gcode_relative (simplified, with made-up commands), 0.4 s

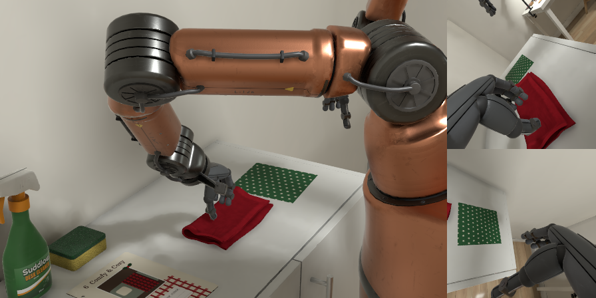R 455 67 200, 0 0 -100, 100 0 0, 81, tips 13 -10 103, 18 89 104, 3 90 105, -11 90 102. L 377 324 72, 12 -12 -99, -70 69 -17, 34, tips 13 -16 104, 18 -63 105, 4 -63 105, -10 -63 103. Camera -807 615 726, 89 -22 -40, -25 -97 0

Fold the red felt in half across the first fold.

T1 G91 G1 X0.0 Y0.1 Z0.0
T2 G91 G1 X55.7 Y-56.2 Z-3.2 A3.8 B4.2 C-1.1 S34.4
